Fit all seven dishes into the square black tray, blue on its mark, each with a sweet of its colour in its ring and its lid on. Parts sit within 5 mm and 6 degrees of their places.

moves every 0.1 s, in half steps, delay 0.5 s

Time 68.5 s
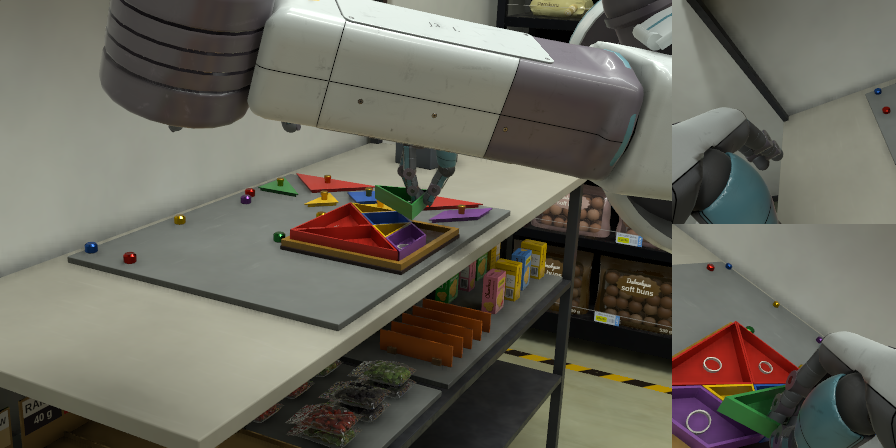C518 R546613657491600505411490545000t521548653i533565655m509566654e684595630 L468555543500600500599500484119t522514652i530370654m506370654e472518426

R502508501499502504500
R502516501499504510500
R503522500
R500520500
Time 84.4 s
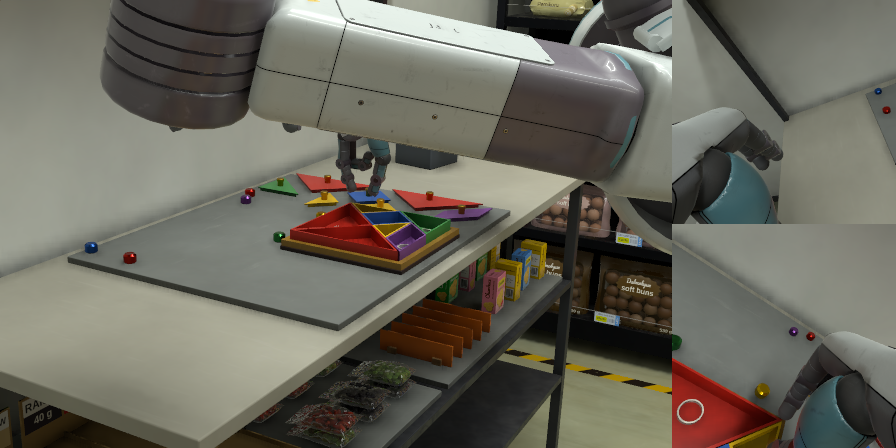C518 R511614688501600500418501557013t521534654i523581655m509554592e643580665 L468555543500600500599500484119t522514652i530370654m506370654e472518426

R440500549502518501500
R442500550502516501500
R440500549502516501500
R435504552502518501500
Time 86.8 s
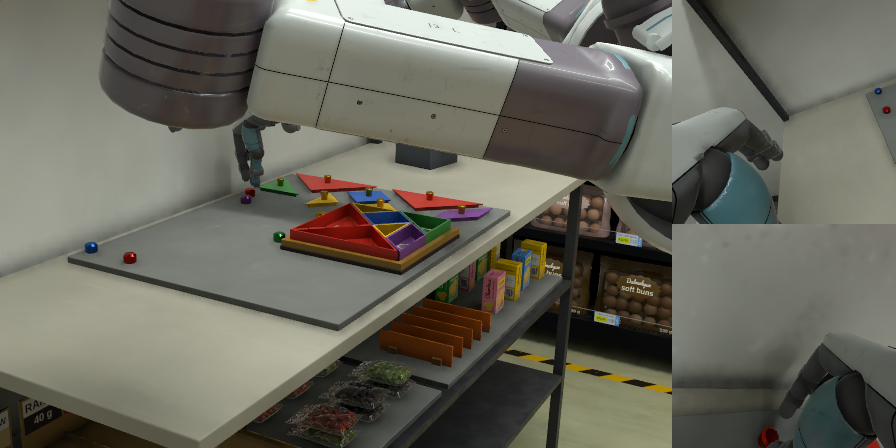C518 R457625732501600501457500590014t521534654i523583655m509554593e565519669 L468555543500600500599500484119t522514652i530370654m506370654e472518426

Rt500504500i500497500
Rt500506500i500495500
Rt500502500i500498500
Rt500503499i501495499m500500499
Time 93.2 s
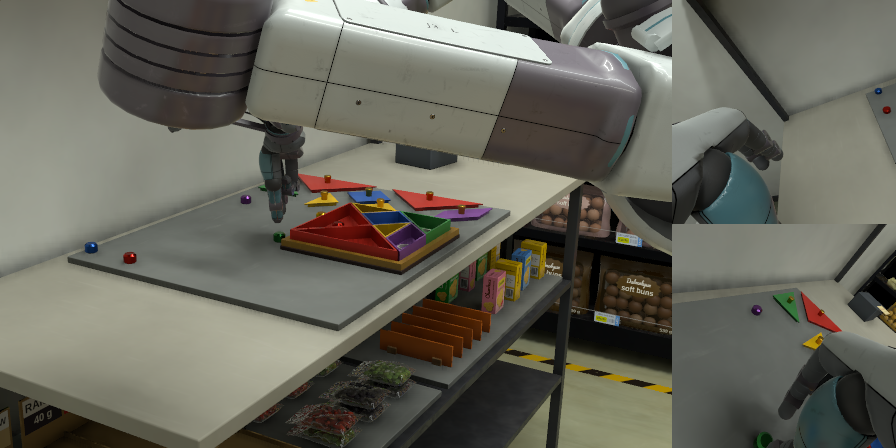C518 R477619657501600500513500599012t521535653i523581655m509554593e564505665 L468555543500600500599500484119t522514652i530370654m506370654e472518426

R502530501i500501500
R500530500
R500530500
R500528500
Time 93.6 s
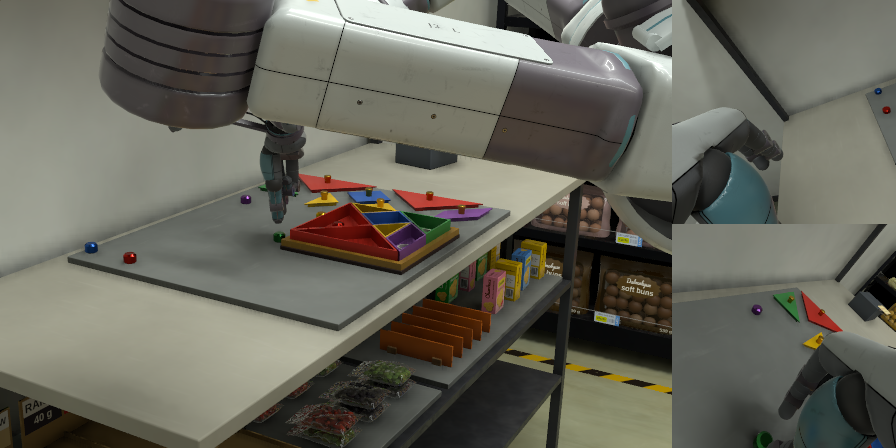C518 R477621656501600500513500599014t521534653i523582655m509554593e564505665 L468555543500600500599500484119t522514652i530370654m506370654e472518426

R500522500
R500512500
hold
R500500500
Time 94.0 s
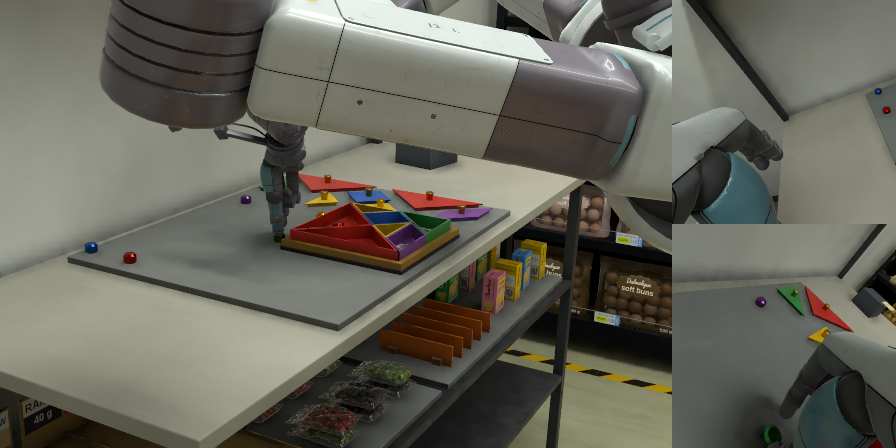C518 R477627657501600500513500599014t521533653i523583655m509554593e561507665 L468555543500600500599500484119t522514652i530370654m506370654e472518426

hold
hold
Rt500503500i500497500
Rt500504500i500495500
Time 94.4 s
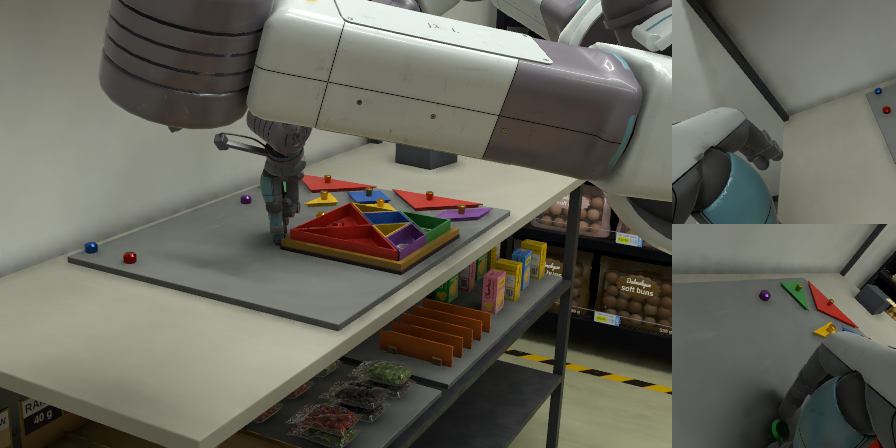C518 R477630657501600500513500599015t521533653i523583655m509554593e560509664 L468555543500600500599500484119t522514652i530370654m506370654e472518426

R500502500t500504500
Rt500504500i500496500
Rt500501500m500500499
Rt500501500m500500497
R500490500t500501500i500496499m500500496
R503468500
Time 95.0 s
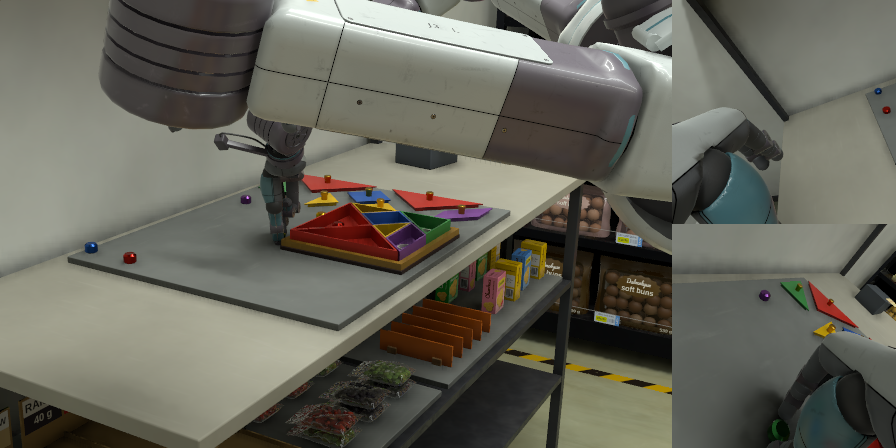C518 R477630657501600500513500599010t521536653i523579655m509554593e560509664 L468555543500600500599500484119t522514652i530370654m506370654e472518426

R517444501500496500500t500502500m500500498
R539428504500490500500i500498500
R566434506500486500500
R590454508498484499500t500502500
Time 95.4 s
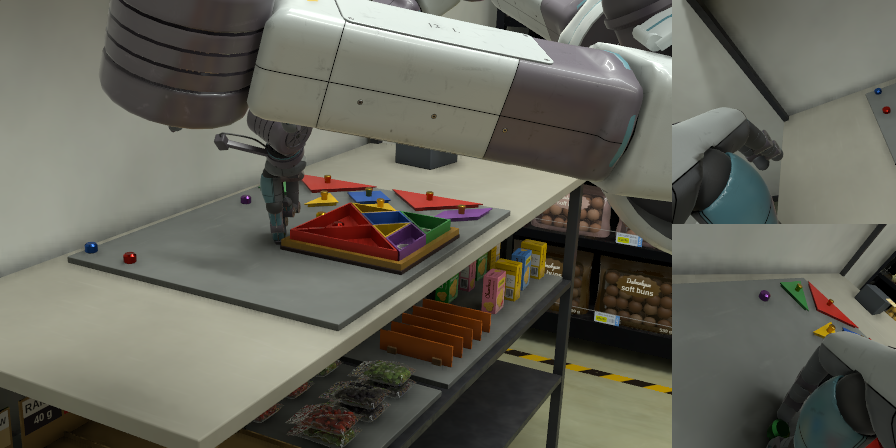C518 R477630657501600500513499599007t521538653i523578655m509554591e560508664 L468555543500600500599500484119t522514652i530370654m506370654e472518426

R599480511498484499500e638560544
R589496510498486499500
R577502508500488500500m500500501
R566502506501490498500
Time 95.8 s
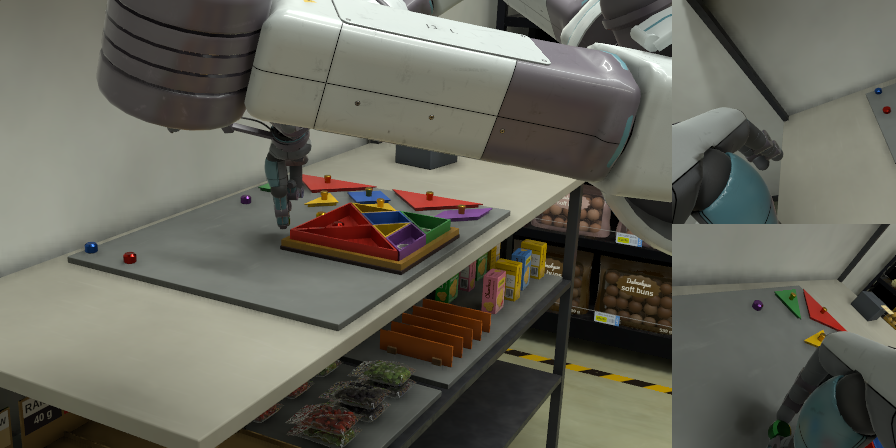C518 R480620657501600500510499600006t521539653i524575655m509555589e568506667 L467556543500600500599500484119t522514652i530370654m506370654e472518426

R550502503501492498500m500500502
R537502503500494500500
R533502502500496500500
R534504503498496499500e560646485
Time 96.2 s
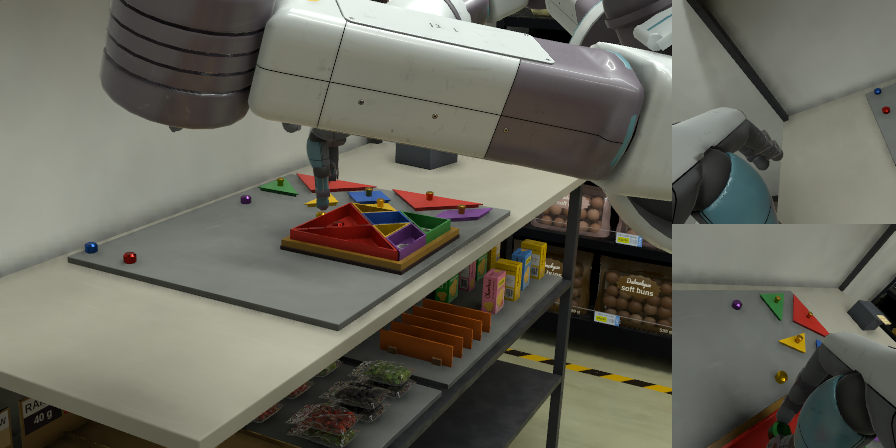C518 R500614659501600500498500600005t521539654i524575655m509555588e601520676 L468555543500600500599500484119t522514652i530370654m506370654e472518426

R535502506501496498500e552608482
R536502504501496498500m500500501e550576482
R546500505501492498500e563584472
R567502507501490498500e587602456
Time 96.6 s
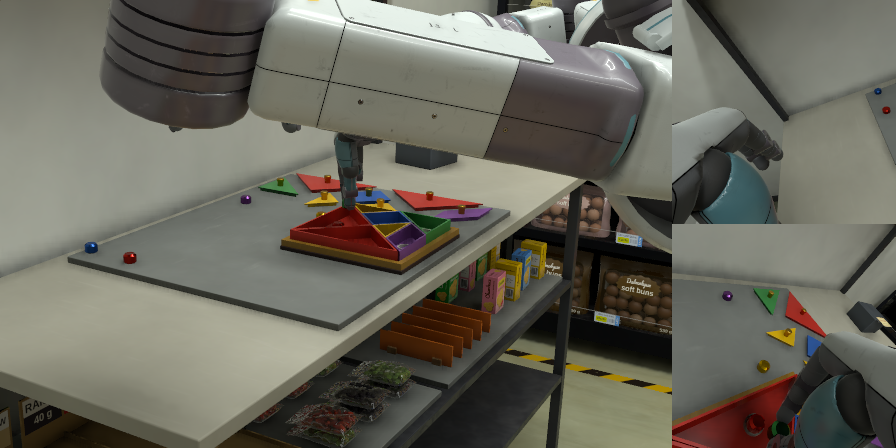C518 R509614659500600500493500600005t521539654i524575655m509554590e618548677 L468555543500600500599500484119t522514652i530370654m506370654e472518426

R586506510500488500500e607606439
R596512511500488500500
R596518511501486498500
R581524506501488498500e606540435
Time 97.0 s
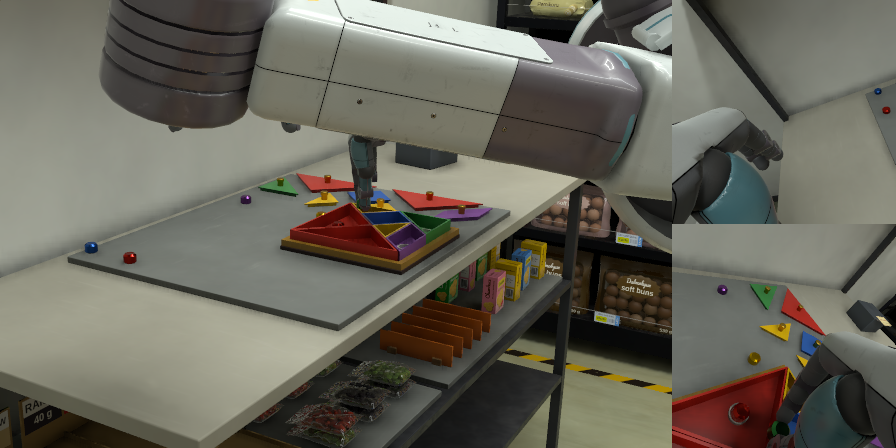C518 R515614660501600499490501599005t521539654i524575655m509554591e625564674 L468555543500600500599500484119t522514652i530370654m506370654e472518426

R561522505501490498500e584514451
R533514504e546502474
R512506502e516502490
hold
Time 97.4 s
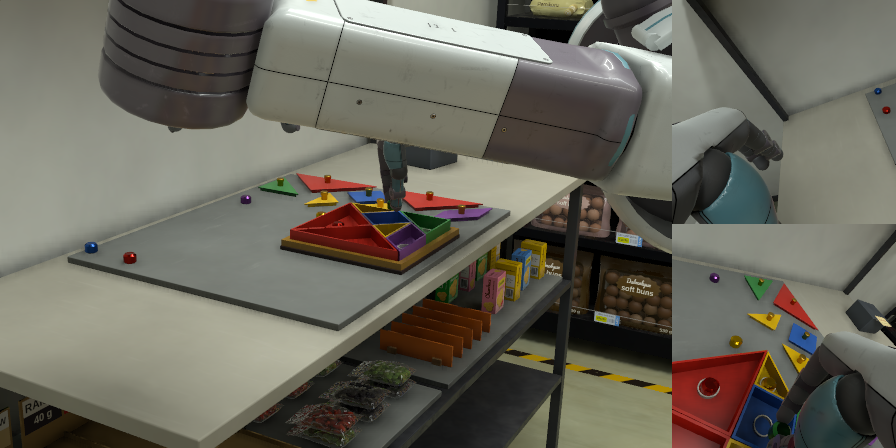C518 R533615661501600499480501598005t521539654i524575655m509554591e651588658 L468555543500600500599500484119t522514652i530370654m506370654e472518426

hold
hold
R500508500
R497516500
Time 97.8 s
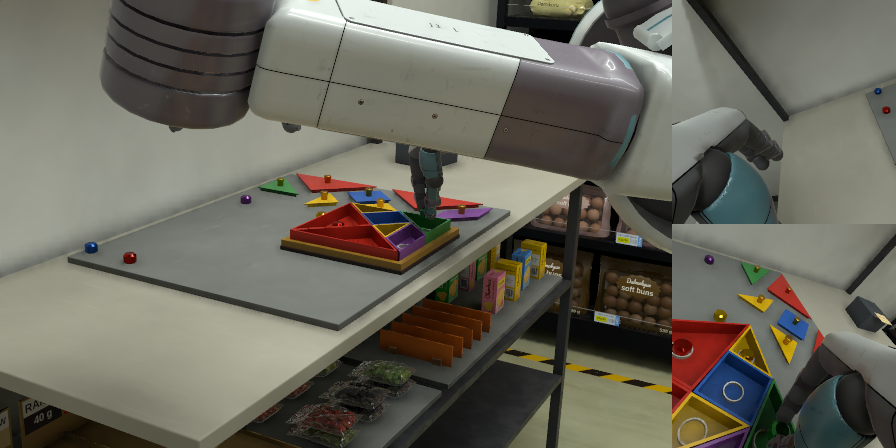C518 R544619662501600500475500597005t521539654i524575655m509554591e662590651 L468555543500600500599500484119t522514652i530370654m506370654e472518426

R497524500
R497526500
R500526500
R501522498500500503500
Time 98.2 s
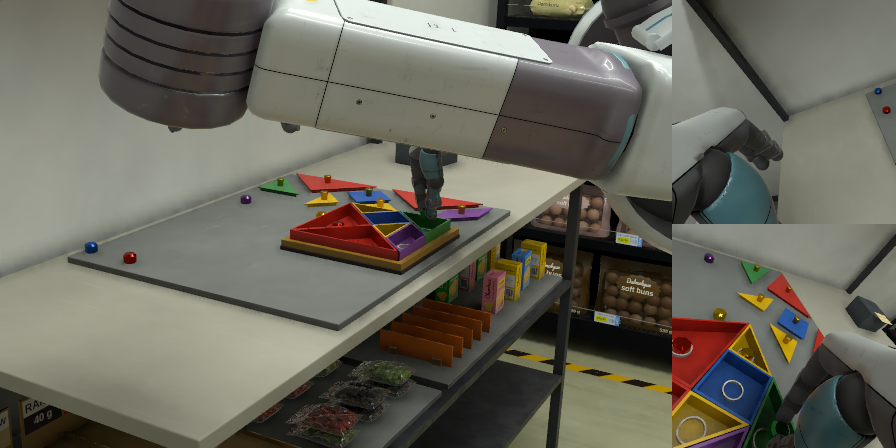C518 R544619662502600500475500597005t521539654i524575655m509554591e662590651 L468555543500600500599500484119t522514652i530370654m506370654e472518426

R502512501
hold
R500500500
hold
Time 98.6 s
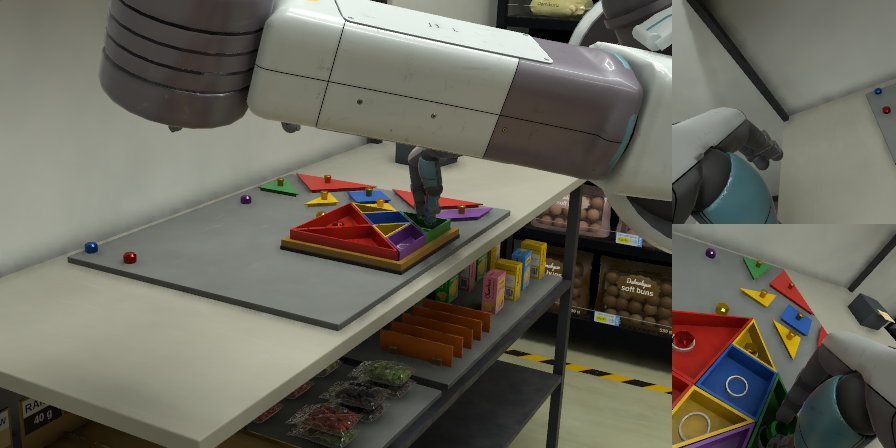C518 R543624662502600500475501597005t521539654i524575655m509554591e662590651 L468555543500600500599500484119t522514652i530370654m506370654e472518426

hold
Ri500499500
Rt500499500i500502500m500500501
Rt500496500i499505500
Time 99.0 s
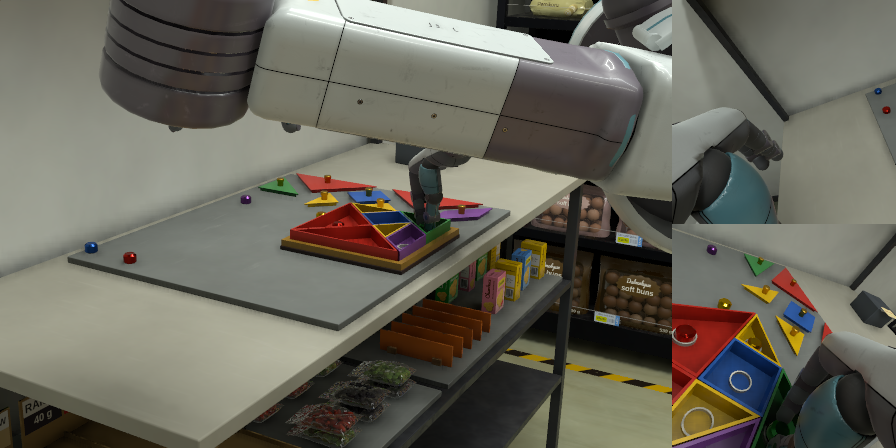C518 R544626662501600500475500597005t521539654i524575655m509554591e664591650 L468555543500600500599500484119t522514652i530370654m506370654e472518426

Ri499505500m499500501
Rt500497500
Ri500502500m500500501
hold
hold
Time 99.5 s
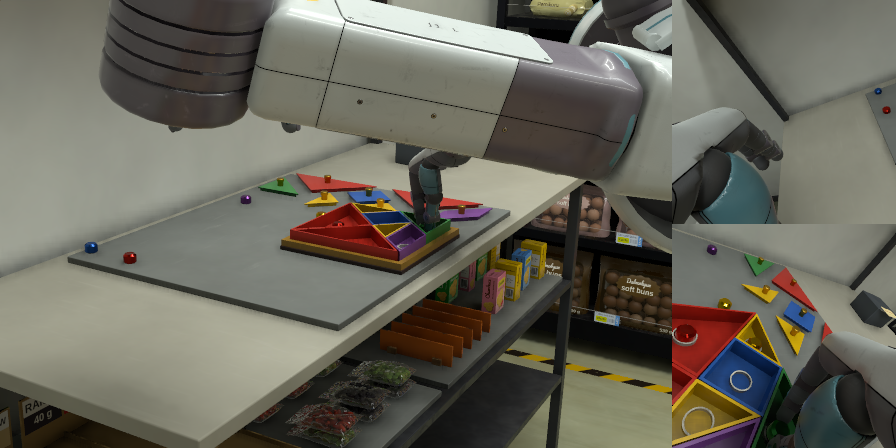C518 R544626662501600500475500597006t521538654i524577655m509554592e664591650 L468555543500600500599500484119t522514652i530370654m506370654e472518426

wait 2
R496488502500498500500
R490466505501496498500
R472448499501490498500e467476532
R446444483500482500500e447464547
R421456469500474500500e429452558
R399474464500470500500e416440565
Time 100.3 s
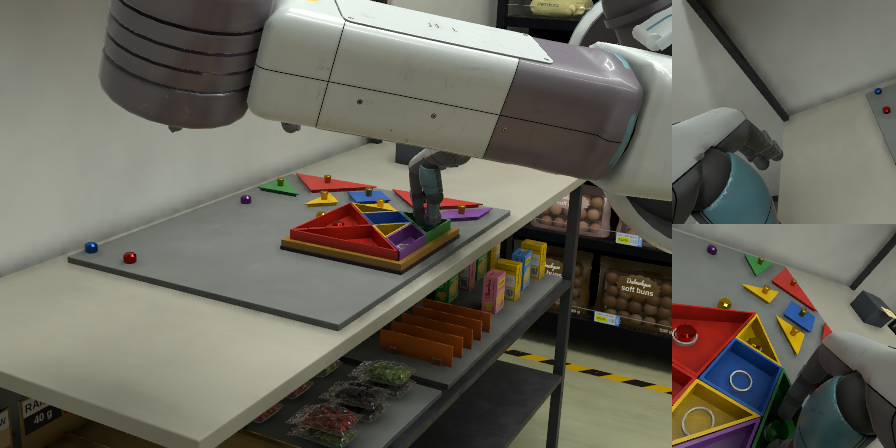C518 R544626662501600500475500597012t521535654i523581655m509554593e663591650 L468555543500600500599500484119t522514652i530370654m506370654e472518426

R389492463500468500500e403426564
R385498465499470502500e400412562
R387500466499470502500e399396556
R388500465499470502500e395380549
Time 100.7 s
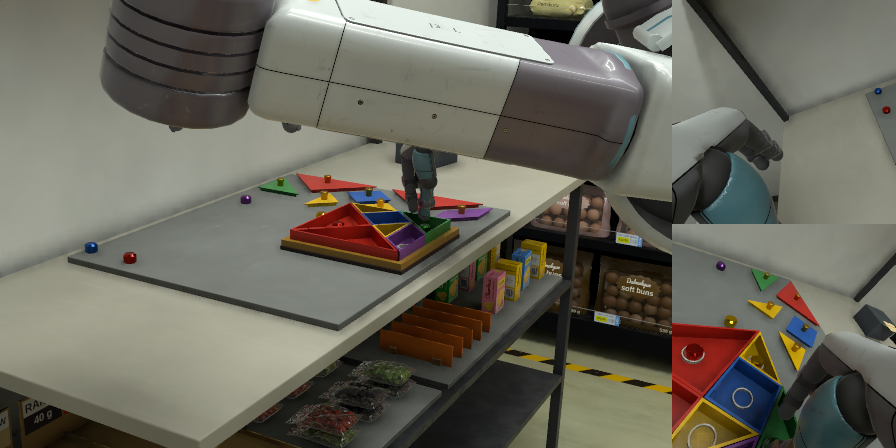C518 R536616661501600500466500594012t521535654i523581655m509554593e654585658 L468555543500600500599500484119t522514652i530370654m506370654e472518426

R392500466499470502500e398370539
R403500469499472502500
R408498472499474502500e399358514
R406500472499474502500e391364499
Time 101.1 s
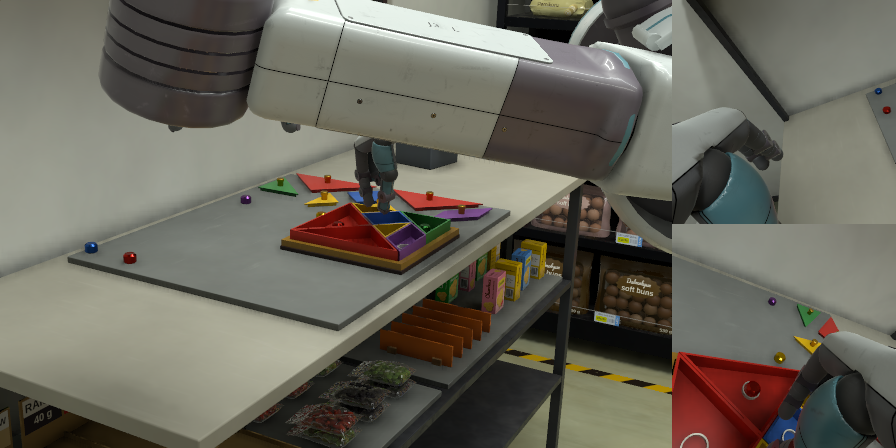C518 R514614654502600501447500585012t521535654i523581655m509554593e634567671 L468555543500600500599500484119t522514652i530370654m506370654e472518426

R398502468497472503500e387380488
R388500468497470503500e380396477
R385500465499470502500e380420471
R384502464499470502500e384438467
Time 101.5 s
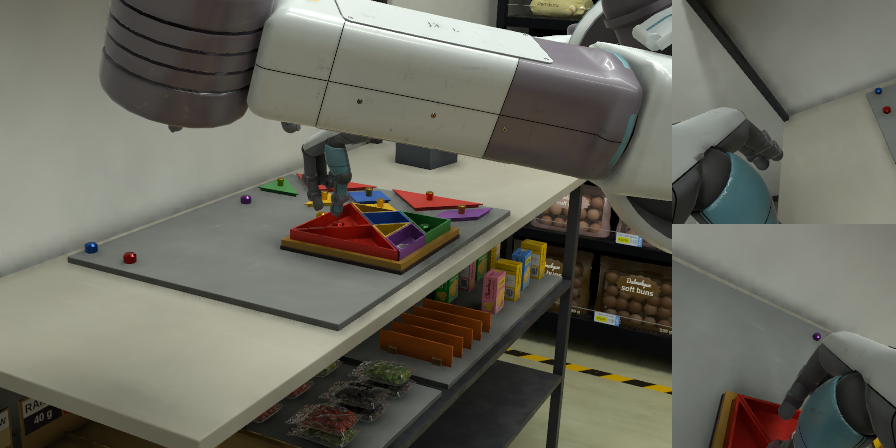C518 R494614648502600501432500573012t521535654i523581655m509554593e612537678 L468555543500600500599500484119t522514652i530370654m506370654e472518426

R385500465499468502500
R384500467497468503500
R384500467497468503500
R385502465499468502500
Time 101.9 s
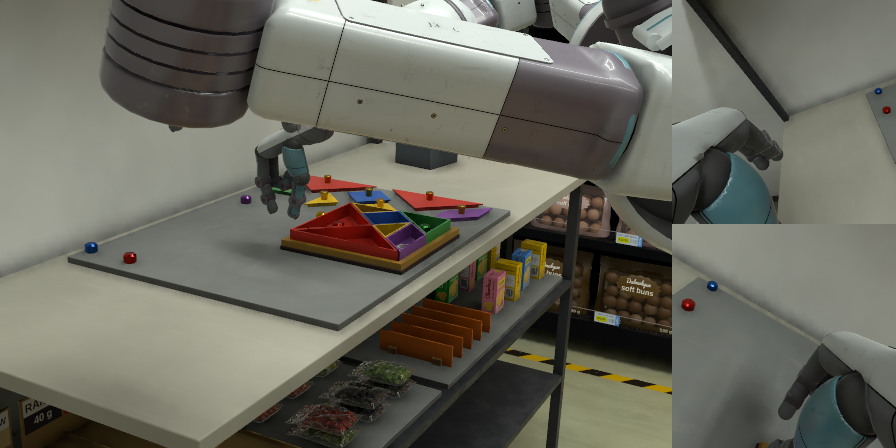C518 R473614642502600501419501559012t521535654i523581655m509554593e587515674 L468555543500600500599500484119t522514652i530370654m506370654e472518426

R387504466500470503500
R388514468500470503500
R394526470500470503500
R412532477499474502500
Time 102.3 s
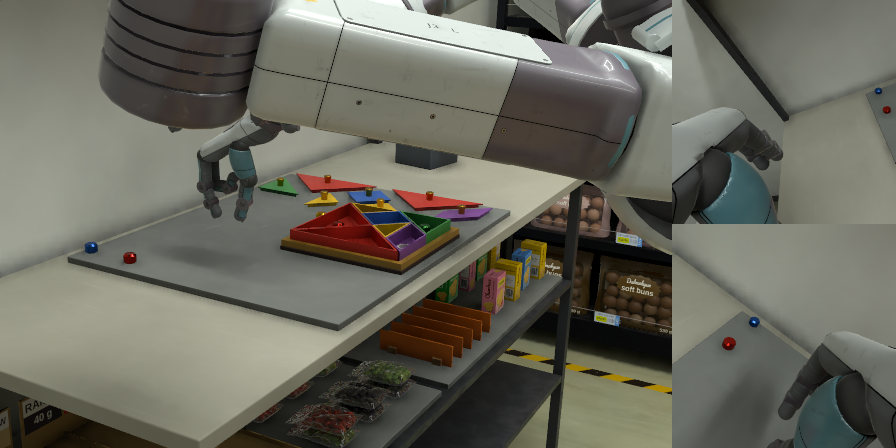C518 R450614635502600501408501540012t521535654i523581655m509554593e565506665 L468555543500600500599500484119t522514652i530370654m506370654e472518426

R433532483497480503500
R460522492499488504500
R484512497
hold
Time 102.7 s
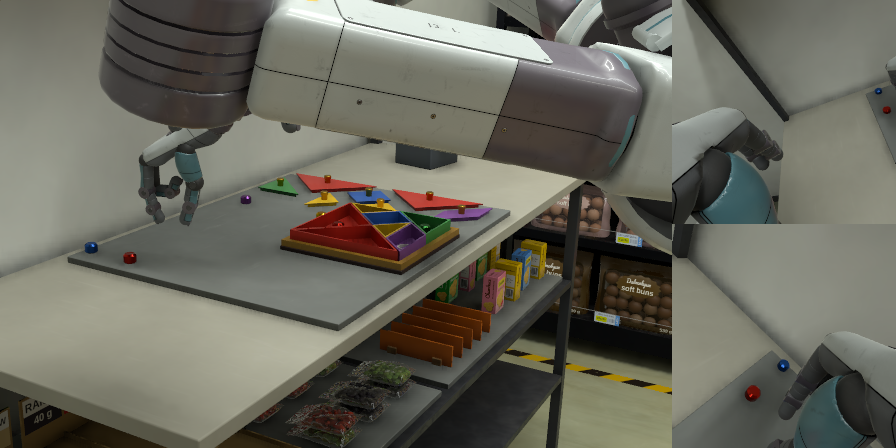C518 R427616628502600501402501520012t521535654i523581655m509554593e545503655 L468555543500600500599500484119t522514652i530370654m506370654e472518426

hold
hold
R499512502498500499500t501499500i500501500
R497522503t500498500
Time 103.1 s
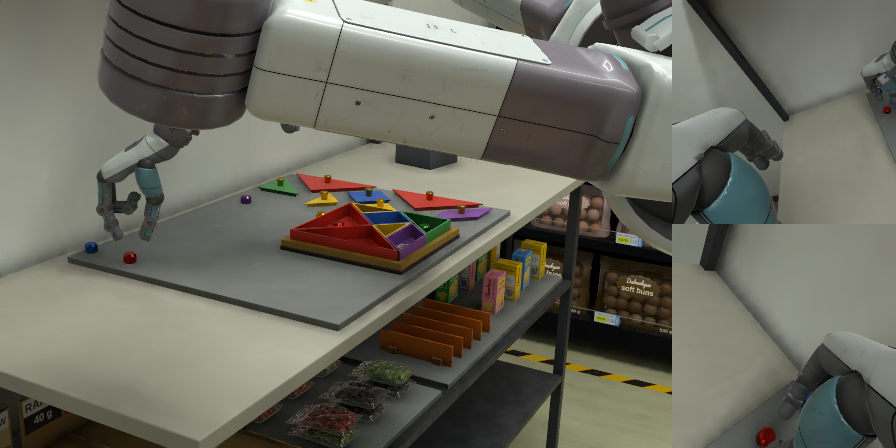C518 R415621625501600501400501507012t521535654i523581655m509554593e536507650 L468555543500600500599500484119t522514652i530370654m506370654e472518426

R499532502
R499532502
R500532500
R500526500
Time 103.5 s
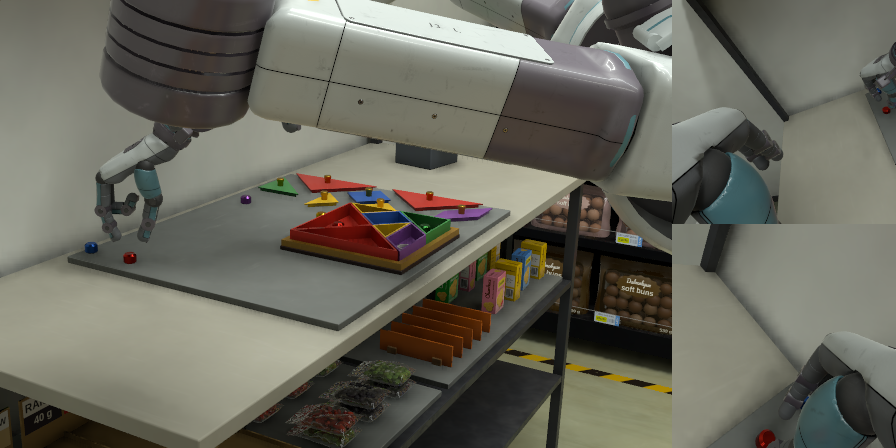C518 R415621625500600501400500507012t521535654i523581655m509554593e536507650 L468555543500600500599500484119t522514652i530370654m506370654e472518426

R500514500
hold
Ri499501500
hold
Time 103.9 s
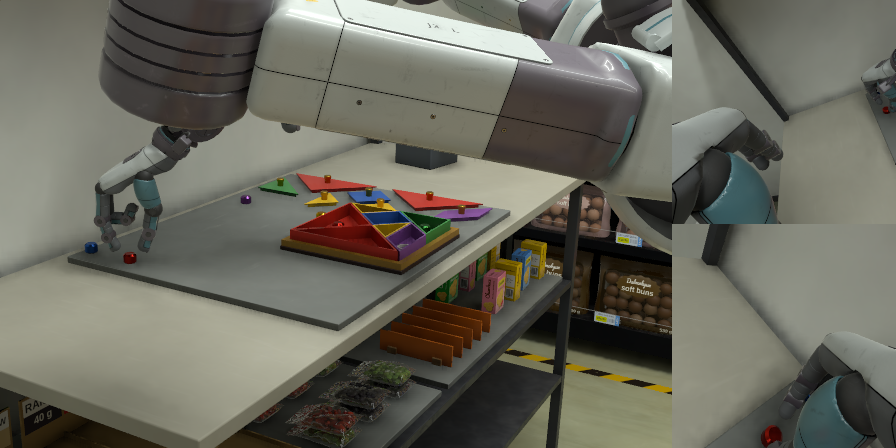C518 R415627625501600500400501507015t521533654i523582655m509554593e534510650 L468555543500600500599500484119t522514652i530370654m506370654e472518426

R500502500i500501500
hold
hold
hold
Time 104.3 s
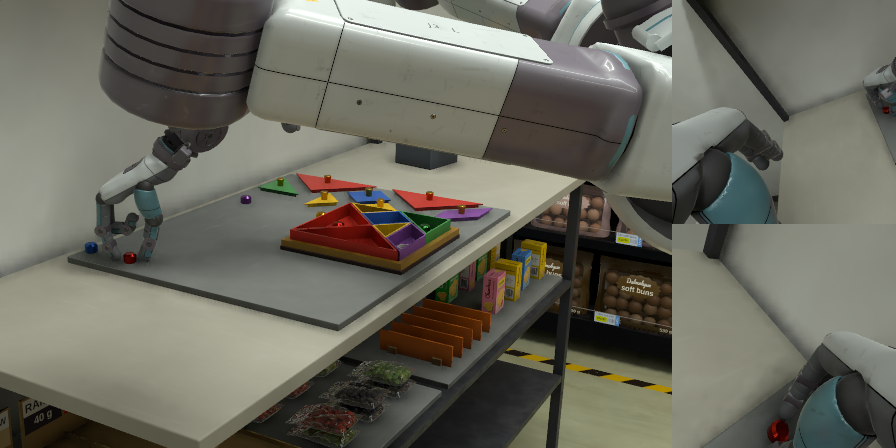C518 R415630625500600500400500507015t521533654i523582655m509554593e533511650 L468555543500600500599500484119t522514652i530370654m506370654e472518426

hold
Rt500505500i500496500
Rt500506500i500495500
R500504500t500502500i500498500
Rt501503499i501496499m500500498
Rt500503499i500496499m500500497
Rm500500496
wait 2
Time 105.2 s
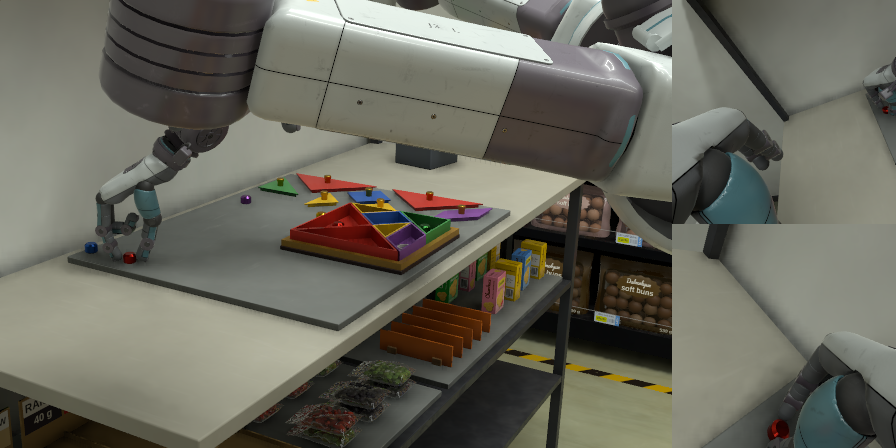C518 R415630625500600500400500507009t521537654i523580655m509554593e533511650 L468555543500600500599500484119t522514652i530370654m506370654e472518426

R503490500m500500499
R506468500
R519442503i500498500
R542424507
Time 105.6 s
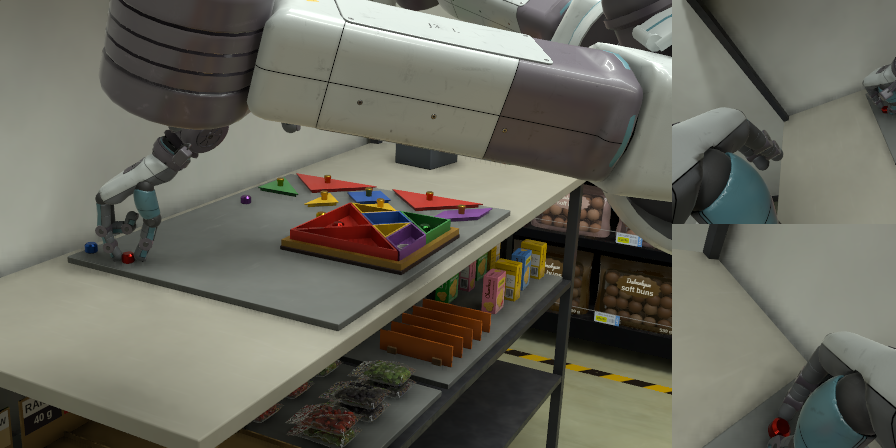C518 R415630625500600500400500507007t521540653i523579655m509555589e533512650 L468555543500600500599500484119t522514652i530370654m506370654e472518426

R571432513501498498500
R596454517t500502500i500498499
R612480520498496499500
R618494522e616514562
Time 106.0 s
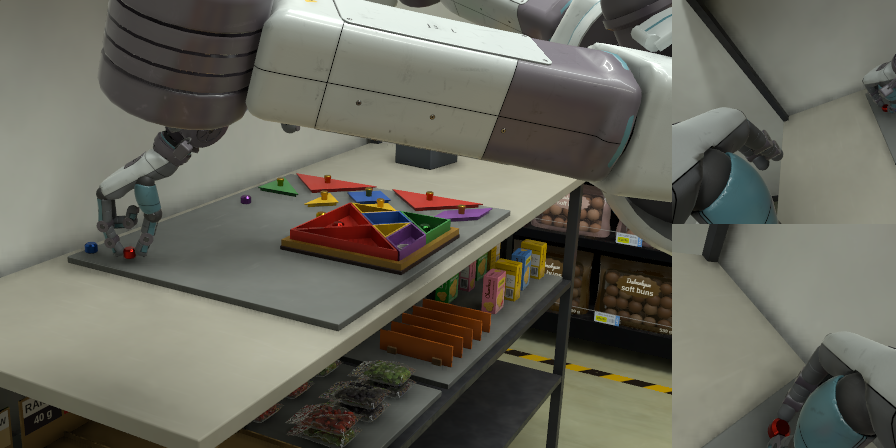C518 R416625625500600500400500507006t521540653i523578655m509555588e536508651 L468555543500600500599500484119t522514652i530370654m506370654e472518426

R619500520e618528559
R619502520500498497500
R619502520
R619500520
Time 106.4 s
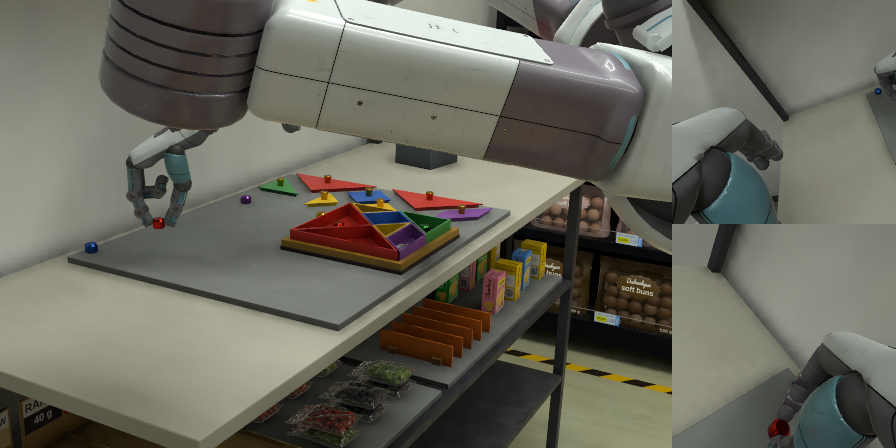C518 R433614628500600501400500506005t521540653i524577654m509555588e554503660 L468555543500600500599500484119t522514652i530370654m506370654e472518426

R611502518500498497500
R592502515
R578502514500498497500
R571502513
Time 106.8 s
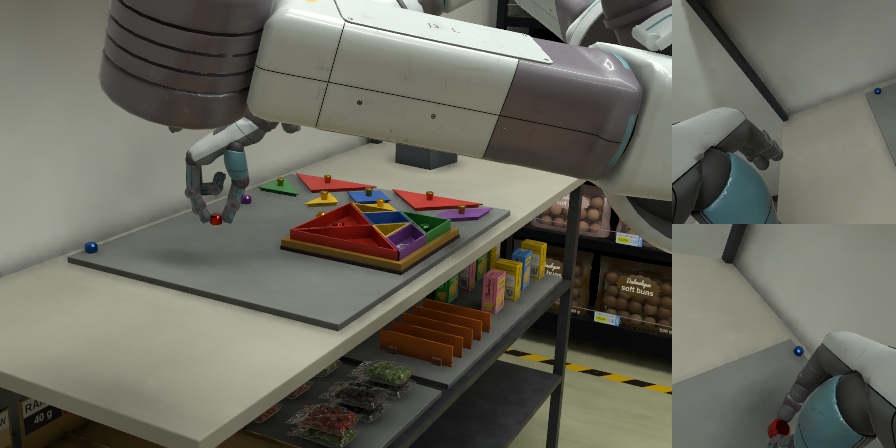C518 R457614632500600501400500505005t521540653i524577654m509555588e580509671 L468555543500600500599500484119t522514652i530370654m506370654e472518426

R565504510498498499500
R560504509500498500500e592658491
R559504511e575636480
R565504513501498498500e576610473
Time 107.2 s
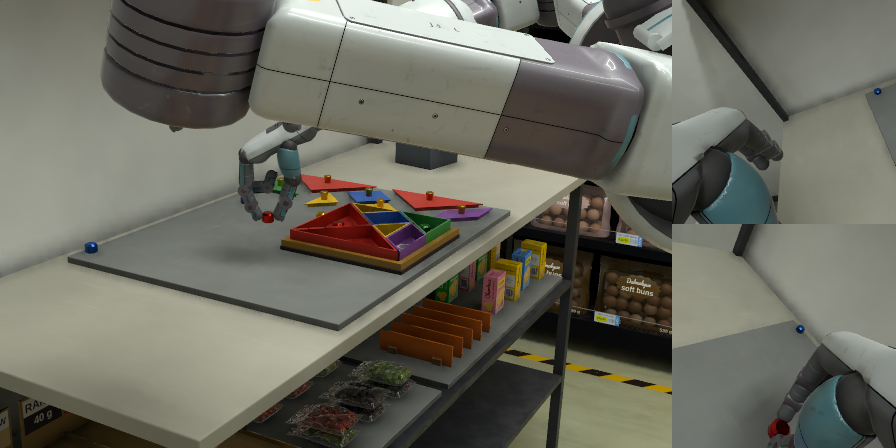C518 R477614635500600501400500504005t521540653i524577654m509555588e604526677 L468555543500600500599500484119t522514652i530370654m506370654e472518426

R574510515e585612462
R584518516e591608452
R581524516
R565524513501498498500
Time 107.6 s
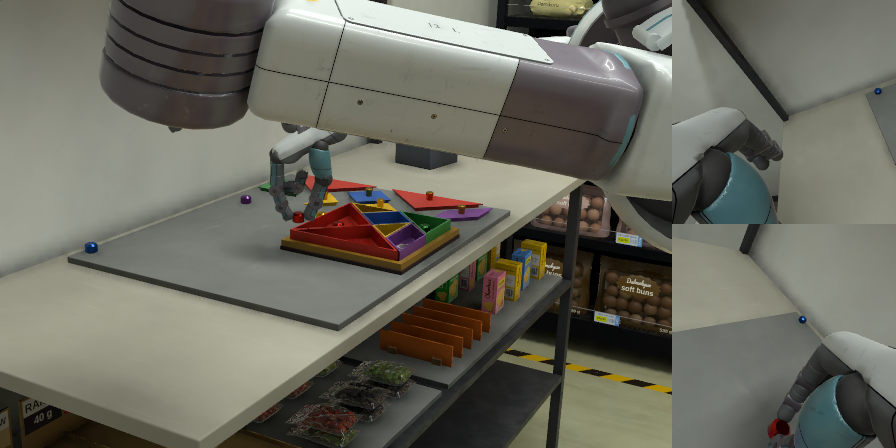C518 R489614637500600500400500503005t521540653i524577654m509555588e623556675 L468555543500600500599500484119t522514652i530370654m506370654e472518426

R538516508
R513508503
R500502500500500497500
hold
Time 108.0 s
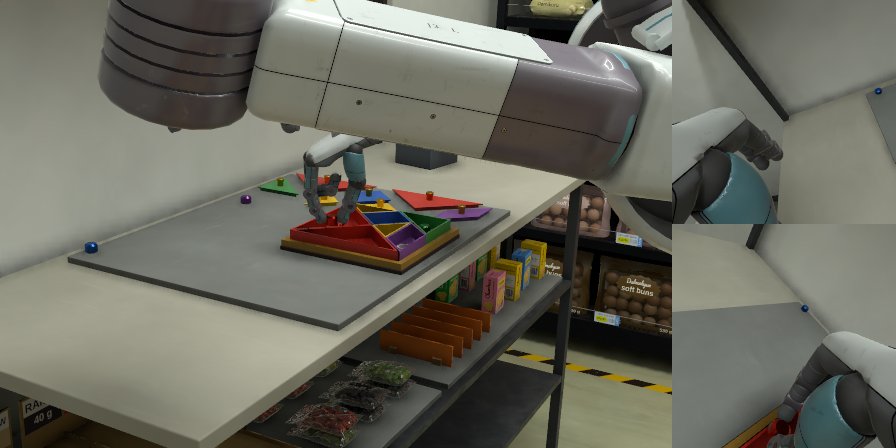C518 R504617640500600500400500502005t521540653i524577654m509555588e641578666 L468555543500600500599500484119t522514652i530370654m506370654e472518426

hold
hold
hold
R500498500
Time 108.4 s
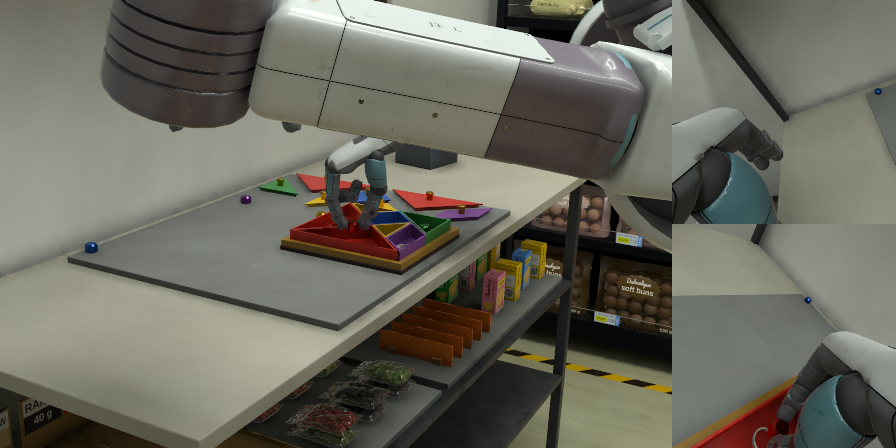C518 R509619641501600501400501501005t521540653i524577654m509555588e646582663 L468555543500600500599500484119t522514652i530370654m506370654e472518426

hold
hold
hold
R502508501
